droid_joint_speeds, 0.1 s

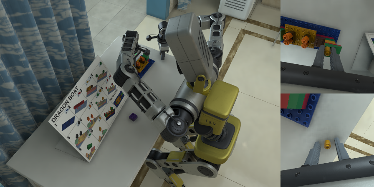R joints 81 79 -89 114 -95 83 -2, 372 -363 14, 0 0 -100, 60 -80 0, 37. L joints 108 -14 -109 60 117 -80 65, 443 -127 103, 1 0 -100, 6 100 0, 16. Torso joints 235. Base. Camera -128 811 1274, 30 -54 -79, -88 -48 0

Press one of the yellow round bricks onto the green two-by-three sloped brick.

[0.00, 0.00, 0.00, 0.00, 0.00, 0.00, 0.00, 0.98, 0.00, 0.00, 0.00, 0.00, 0.00, 0.00, 0.00, 0.73, 0.000, 0.000, 0.000, 0.00]
